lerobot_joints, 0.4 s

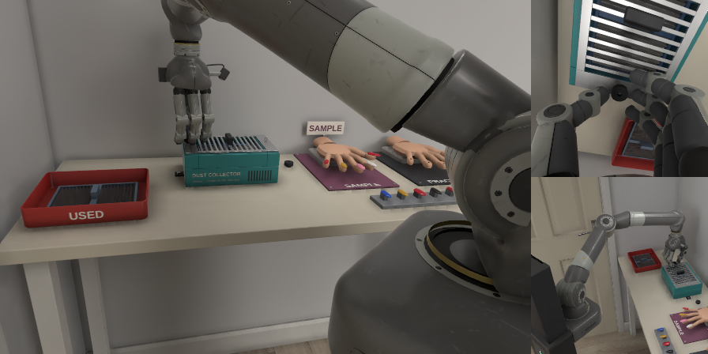R joints -21 60 -66 67 23 99 135, 727 -118 110, 0 0 -100, -93 38 0, 32, tips 0 -27 176, 30 22 177, 0 28 179, -30 21 177. Torso joints 633. Base. Camera 31 415 347, 60 -71 -37, -75 -66 6
{"j1.pos": -21.2, "j2.pos": 60.3, "j3.pos": -65.8, "j4.pos": 67.1, "j5.pos": 22.7, "j6.pos": 99.0, "j7.pos": 135.2, "grip.pos": 21, "thumb_x.pos": 0.0, "thumb_y.pos": -27.0, "thumb_z.pos": 176.0, "index_x.pos": 30.3, "index_y.pos": 22.1, "index_z.pos": 177.1, "middle_x.pos": 0.0, "middle_y.pos": 27.9, "middle_z.pos": 179.0, "ring_x.pos": -30.3, "ring_y.pos": 20.9, "ring_z.pos": 176.8, "t1.pos": 633.0, "forward.pos": 0.0, "left.pos": 0.0, "turn_left.pos": 0.0}

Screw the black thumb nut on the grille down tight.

{"j1.pos": -17.0, "j2.pos": 54.3, "j3.pos": -53.1, "j4.pos": 67.0, "j5.pos": 14.1, "j6.pos": 92.4, "j7.pos": 94.5, "grip.pos": 22, "thumb_x.pos": 0.0, "thumb_y.pos": -29.0, "thumb_z.pos": 176.0, "index_x.pos": 30.3, "index_y.pos": 27.2, "index_z.pos": 178.4, "middle_x.pos": 0.0, "middle_y.pos": 26.7, "middle_z.pos": 178.4, "ring_x.pos": -30.3, "ring_y.pos": 26.9, "ring_z.pos": 177.8, "t1.pos": 633.0, "forward.pos": 0.0, "left.pos": 0.0, "turn_left.pos": 0.0}
